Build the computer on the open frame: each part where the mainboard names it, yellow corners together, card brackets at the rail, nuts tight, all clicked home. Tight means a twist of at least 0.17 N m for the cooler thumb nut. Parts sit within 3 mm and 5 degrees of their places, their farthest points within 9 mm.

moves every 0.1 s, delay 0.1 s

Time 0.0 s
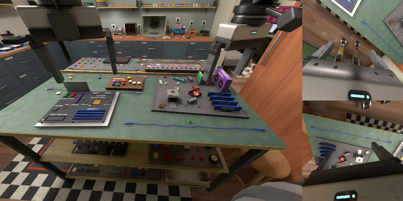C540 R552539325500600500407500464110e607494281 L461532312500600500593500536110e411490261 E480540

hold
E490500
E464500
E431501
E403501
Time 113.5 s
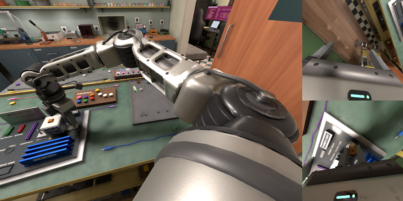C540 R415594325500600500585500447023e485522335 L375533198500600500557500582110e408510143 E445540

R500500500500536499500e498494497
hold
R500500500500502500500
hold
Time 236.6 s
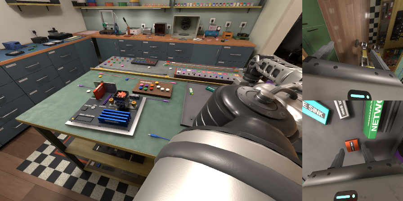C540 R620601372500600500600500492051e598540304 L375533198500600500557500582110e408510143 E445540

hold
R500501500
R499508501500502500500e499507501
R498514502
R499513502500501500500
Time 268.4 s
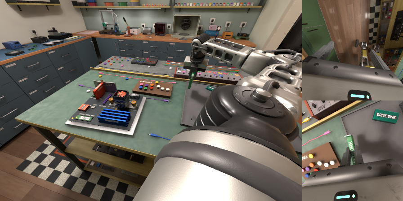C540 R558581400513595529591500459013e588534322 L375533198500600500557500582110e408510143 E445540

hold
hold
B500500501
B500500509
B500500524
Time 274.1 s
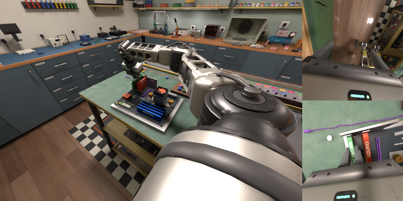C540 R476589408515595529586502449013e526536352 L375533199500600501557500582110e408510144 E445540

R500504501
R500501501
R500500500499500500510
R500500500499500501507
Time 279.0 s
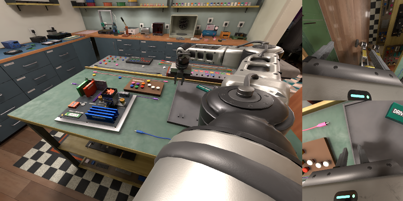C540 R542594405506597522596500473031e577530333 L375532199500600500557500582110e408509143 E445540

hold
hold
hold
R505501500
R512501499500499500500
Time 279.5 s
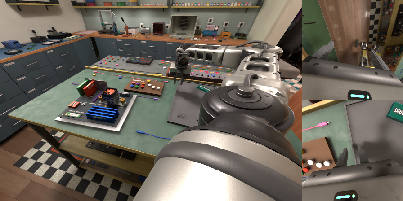C540 R541594405506597522596500473031e577530333 L375532198500600500557500582110e408510143 E445540

R524501499499497500500
R534502498498496501500
R543502498498495501500
R549502498498494500500
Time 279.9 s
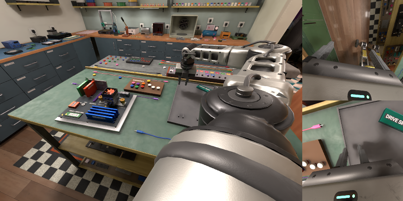C540 R551594404505598521597500477031e581529330 L375532198500600500557500582110e408510143 E445540

R551502498498494500500
R551502498498495501500e510501488
R551502497498495500500e508504491
R551502497498494500500
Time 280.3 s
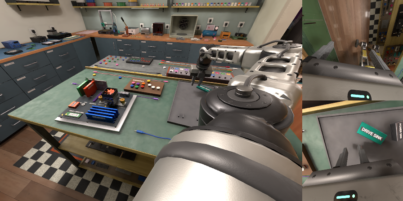C540 R572595404503598518599500485031e586528324 L375532198500600500557500582110e408510143 E445540

R550502498498494500500
R550502498498494500500
R545502498499495500500
R538502499499495500500
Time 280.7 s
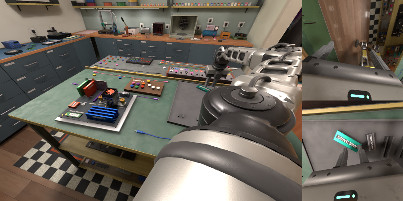C540 R594596403501599515600500493031e587530324 L375533198500600500557500582110e408510143 E445540

R527502499
R517501500499498499500
R509500500
hold
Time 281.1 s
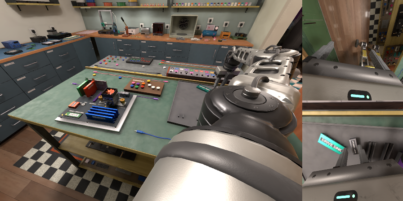C540 R606597402500599514600500498031e584532327 L375533198500600500557500582110e408510143 E445540

hold
hold
R500510499500501500500
R499518499
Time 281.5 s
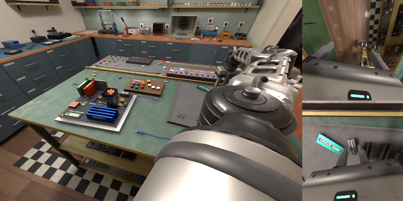C540 R607597402500599514600500498031e583532327 L375533198500600500557500582110e408510143 E445540

R499517500
R500511500
R500505500500501500500
hold
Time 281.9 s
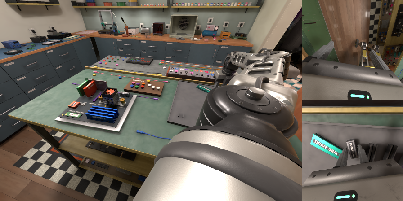C540 R607603402501599514600500497031e582534328 L375533198500600500557500582110e408510143 E445540

hold
hold
R500500500500500500469
hold
hold
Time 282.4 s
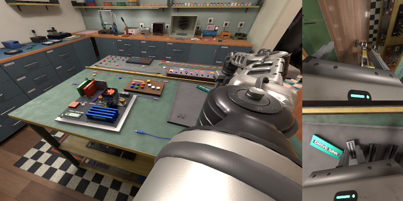C540 R607604402501599514600500497021e582534328 L375533198500600500557500582110e408510143 E445540

hold
R500495500
R500485500
R497479499500499500500
R491480498500497500500e509495491
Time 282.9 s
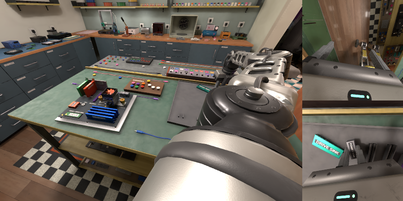C540 R607601402500599514600500497021e583533328 L375533198500600500557500582110e408510143 E445540

R481483498500495500500
R469486498500493500500
R457489496500490500500
R449492495500487500500
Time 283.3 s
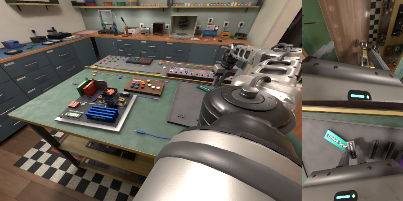C540 R599593401500599514600500504021e587530323 L375532198500600500557500582110e408510143 E445540

R446494495500486501500
R444495495500487501500e501499498
R444496494500487500500e498502504
R444496495500486500500e495502507
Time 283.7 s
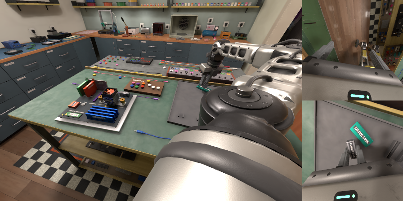C540 R576590399497599514597500523021e589527321 L375532198500600500557500582110e408510143 E445540

R444497495499486501500
R444497495499486501500
R445497495500487500500
R445497494500487500500
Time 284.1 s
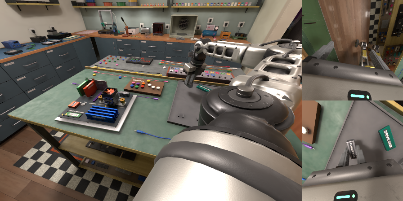C540 R552588397494599513591500542021e586528325 L375532198500600500557500582110e408510143 E445540

R444497494500486501500
R444497495500486501500
R445497495500487500500
R445498495500487500500
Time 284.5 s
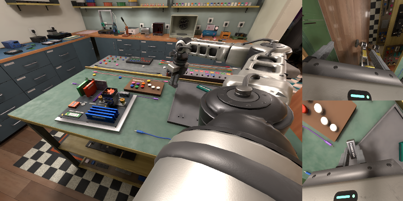C540 R528587394491599512580500560021e578529332 L375532198500600500557500582110e408510143 E445540

R445498495500486500500
R445497495500486500500
R444497495500487501500
R444498495500487501500
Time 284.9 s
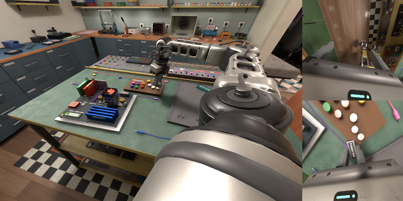C540 R505586392490599509567500575021e566532341 L375532198500600500557500582110e408510143 E445540

R445498495500486500500e461503517
R445498495500486500500e457502515
R445498495501487500500e455500513
R445501495501487500500e455501509
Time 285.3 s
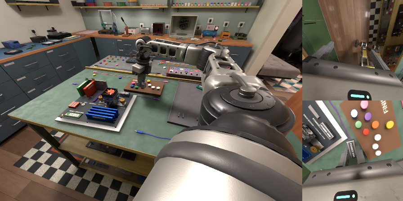C540 R481585389488599507550500586021e549535348 L375533198500600500557500582110e408510143 E445540

R445501495500486501500e450503507
R445503495500486501500
R448505495500488500500
R455507496501489500500
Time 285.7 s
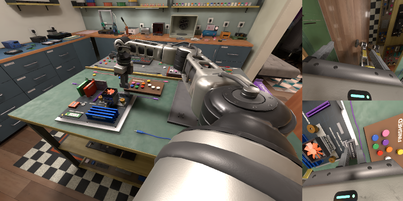C540 R457586387487599504532500595021e528536351 L375532198500600500557500582110e408510143 E445540

R466511497501492500500
R479518498500495501500
R490517499
R497508500500499500500
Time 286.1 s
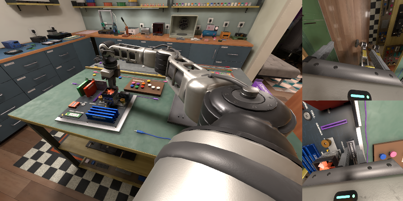C540 R442591385486599503520500598021e512538349 L375533198500600500557500582110e408510143 E445540

R500501500
hold
hold
R501505500
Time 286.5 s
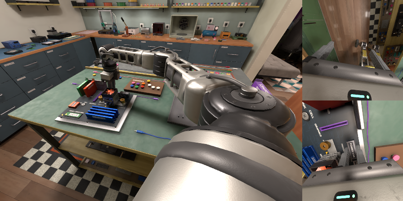C540 R441593385486599503519500598021e511539348 L375533198500600500557500582110e408510143 E445540

R501509499
R501509499
R501507500
R501507500
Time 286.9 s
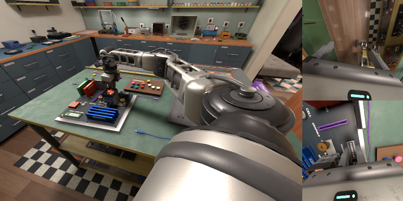C540 R441596385486599503519500598021e512540348 L375533198500600500557500582110e408510143 E445540

R500508500
R500510499
R500515499
R500520499
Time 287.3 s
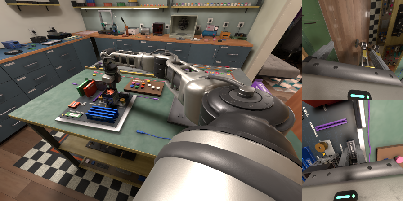C540 R441598386486599503519500598021e511541349 L375533198500600500557500582110e408510143 E445540

R500524499
R500525499
hold
hold
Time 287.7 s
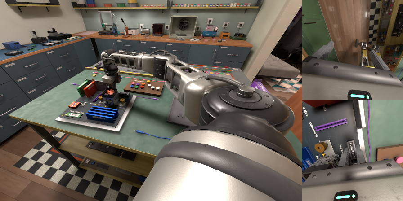C540 R441598386485599503519499598021e511541349 L375533198500600501557500582110e408510144 E445540

R500514499
R500504499
R500501499
R500500499499500499510
R500500499499500499507
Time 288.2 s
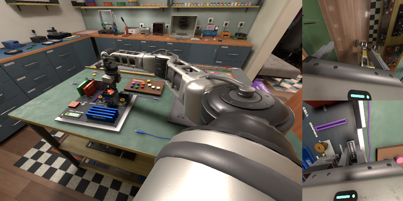C540 R441598385485599503519500598021e512541348 L375532198500600500557500582110e408510143 E445540

hold
hold
R500498500
R501490500
